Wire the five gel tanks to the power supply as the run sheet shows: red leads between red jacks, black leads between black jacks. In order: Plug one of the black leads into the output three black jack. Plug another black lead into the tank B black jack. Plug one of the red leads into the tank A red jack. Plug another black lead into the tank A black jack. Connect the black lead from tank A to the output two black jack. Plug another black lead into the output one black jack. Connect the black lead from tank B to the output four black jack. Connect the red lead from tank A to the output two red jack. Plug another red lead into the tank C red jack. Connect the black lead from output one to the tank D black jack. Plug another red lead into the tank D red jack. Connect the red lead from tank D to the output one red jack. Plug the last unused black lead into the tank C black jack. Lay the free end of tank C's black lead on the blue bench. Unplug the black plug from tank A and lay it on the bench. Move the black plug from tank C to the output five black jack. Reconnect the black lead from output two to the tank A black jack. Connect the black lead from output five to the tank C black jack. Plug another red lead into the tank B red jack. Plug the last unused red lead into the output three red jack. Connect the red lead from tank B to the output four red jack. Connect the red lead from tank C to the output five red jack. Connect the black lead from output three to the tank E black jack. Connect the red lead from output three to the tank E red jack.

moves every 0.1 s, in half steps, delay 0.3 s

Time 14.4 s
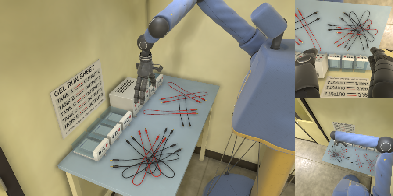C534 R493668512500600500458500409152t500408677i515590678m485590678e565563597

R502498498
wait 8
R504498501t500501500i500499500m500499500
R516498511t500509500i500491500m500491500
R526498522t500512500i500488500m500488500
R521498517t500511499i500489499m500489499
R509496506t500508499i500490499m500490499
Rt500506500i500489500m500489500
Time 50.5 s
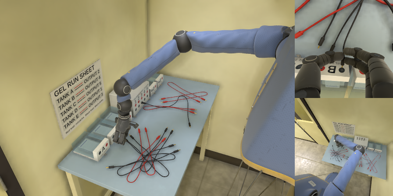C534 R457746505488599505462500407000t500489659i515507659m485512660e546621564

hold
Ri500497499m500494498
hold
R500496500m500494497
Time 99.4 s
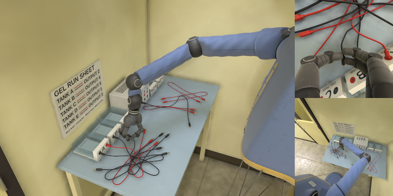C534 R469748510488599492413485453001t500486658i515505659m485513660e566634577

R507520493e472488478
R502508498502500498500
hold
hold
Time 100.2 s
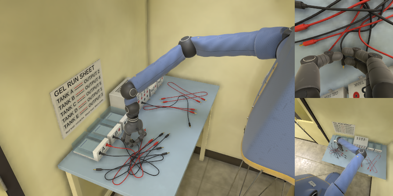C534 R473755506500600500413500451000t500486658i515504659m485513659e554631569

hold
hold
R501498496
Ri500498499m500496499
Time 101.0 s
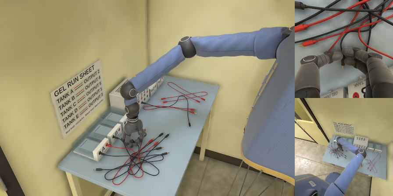C534 R473755506500600500413500451000t500486658i515504659m485512659e554631568

Rt500496500i500510500m500504500
Rt500494501i500513501m500506501
Rt500494500m500506500
Rt500497499m500503500
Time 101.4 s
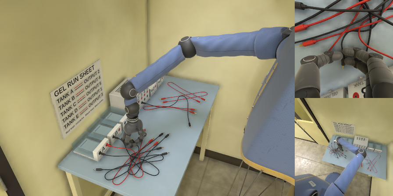C534 R473755506500600500413500451002t500485658i515507659m485513659e554631568

Rt500499500
hold
R501492496500498500500
R501478496500496500500
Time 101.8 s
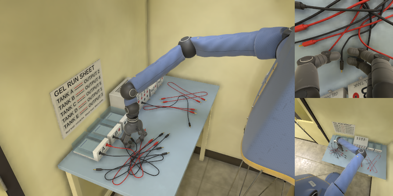C534 R473755506500600500413500451016t500479658i515518660m485519660e554631568

R503464495500492500500e495476505
R506456493500488498500e489454506
R505458495500486498500e483444503
R505478497500490498500e490468500
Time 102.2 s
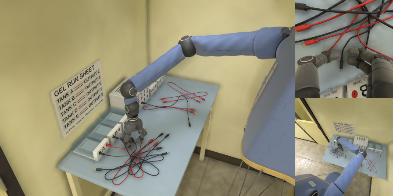C534 R473752506500600500414500449017t500479659i515518660m485519660e554630569

R505496495500494500500e495494497
R503502496500498500500
hold
R500498498
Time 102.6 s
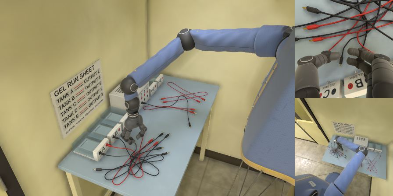C534 R475746505500600500418500442017t500479659i515518660m485519660e551620570

hold
hold
R493514515497510505500
R488530530496520511500
R491536525496514509500
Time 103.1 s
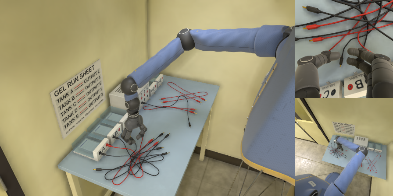C534 R475747505500600500419500442017t500479659i515518660m485519660e551620570

R496532509
R500518502
R500504498
hold
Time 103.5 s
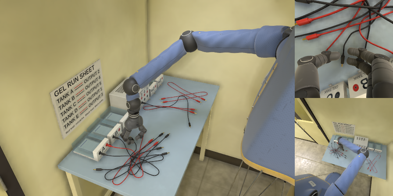C534 R472752510495600497414495450017t500479659i515518660m485519660e556625573

hold
hold
hold
hold
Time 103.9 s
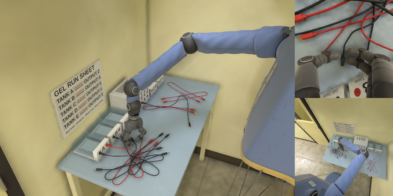C534 R472755510495600497414494450017t500479659i515518660m485519660e556626573

Rt500505499i500495499m500496500
Rt500506499
Ri500495500m500495501
Rt500504500i500495500m500495500
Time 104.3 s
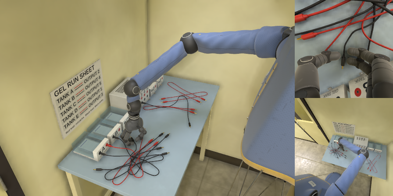C534 R472755510495600497414494450016t500480659i515518660m485518660e557626573

Ri500495500m500495500
Rt500503500i500495500m500495500
Rt500499500i500501500m500499500
Rt500501499i500500499m500499499
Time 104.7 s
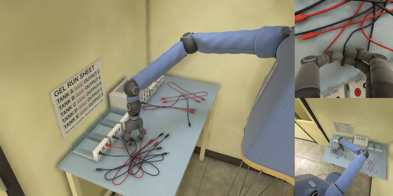C534 R472755510495600497414494450004t500486658i515512660m485513660e557626573

Rt500503498i500499499m500498498
Rt500504497i500497498m500497497
R500494498m500497498
R500482498t500505497i500497499m500495498
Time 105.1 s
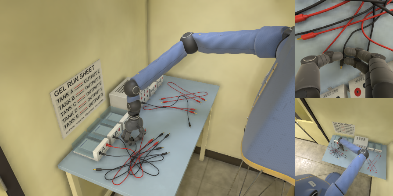C534 R472755510495600497414494450002t500486659i515510659m485511660e557626573

R500468498
R500460498
R500458498
R501472496i500498499
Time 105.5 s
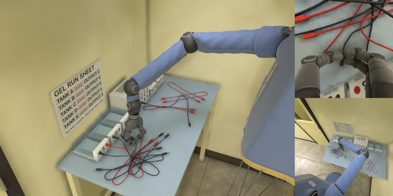C534 R472753510495600497414494450000t500487658i515508658m485511660e557626573

hold
hold
hold
R506478511e504482509
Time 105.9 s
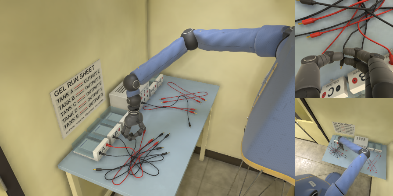C534 R472746510494600497414494450000t500487658i515507659m485511660e557622575

R512458529
R521452547500494498500
R530460561503488496500
R535472568503482496500
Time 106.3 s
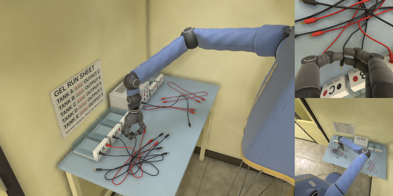C534 R473743513494600497414494450000t500487658i515507659m485511660e558620576

R538482571505476495500e534470532
R538492571505472495500e529472526
R537494571507470495500
R536496575507468495500
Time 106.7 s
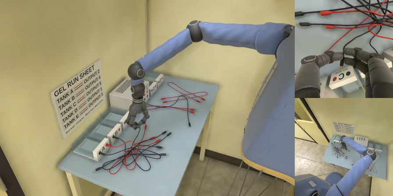C534 R480736527496600499420496441000t500487658i515508659m485511660e566613584

R531496578507468495500
R523496578509468496500
R518496579509468496500e520476514
R514498580509470498500e521478515
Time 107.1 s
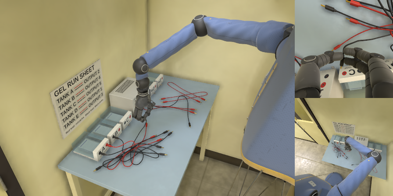C534 R488736544500600503436502423000t500487658i515508659m485511660e574608590

R512498582509474498500e525482515
R514504580507478497500e522490513
R513512576506480499500
R508526561504488501500
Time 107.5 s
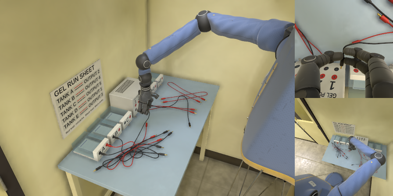C534 R491736563500600509456508411000t500487658i515508659m485511660e579602594

R504538542502496500500
R493534523
R487524512
R489508504
